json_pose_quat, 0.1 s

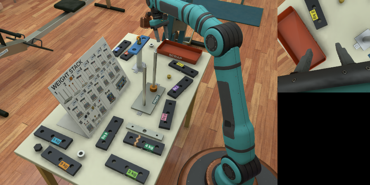R 832 73 140, -36 -12 -93, -33 94 1, 60. Base. Camera -282 629 914, 67 -24 -71, -34 -94 0
{"arm": {"position": [0.832, 0.073, 0.140], "rotation": [0.191, 0.164, -0.967, 0.029], "gripper": 0.060}, "base": [0.000, 0.000, 0.000]}

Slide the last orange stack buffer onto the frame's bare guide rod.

{"arm": {"position": [0.904, 0.082, 0.131], "rotation": [0.179, 0.329, -0.925, 0.063]}}
